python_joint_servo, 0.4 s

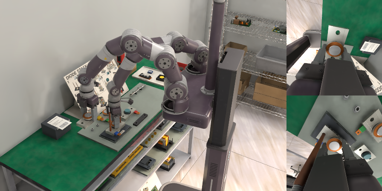R joints -43 59 18 69 0 33 1, 413 137 77, 0 0 -100, 66 -75 0, 49. L joints 22 21 28 88 0 44 58, 441 344 258, 0 0 -100, 98 -17 0, 51. Torso joints 834. Base. Camera -354 1568 1324, 32 -77 -55, -92 -39 0
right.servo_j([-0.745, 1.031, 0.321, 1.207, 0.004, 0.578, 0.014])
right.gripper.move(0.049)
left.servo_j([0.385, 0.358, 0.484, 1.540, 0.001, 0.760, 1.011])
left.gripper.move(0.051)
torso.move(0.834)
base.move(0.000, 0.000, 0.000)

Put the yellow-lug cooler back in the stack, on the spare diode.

right.servo_j([-0.746, 1.050, 0.321, 1.193, 0.004, 0.572, 0.015])
right.gripper.move(0.039)
left.servo_j([0.385, 0.358, 0.483, 1.539, -0.001, 0.763, 1.012])
left.gripper.move(0.041)
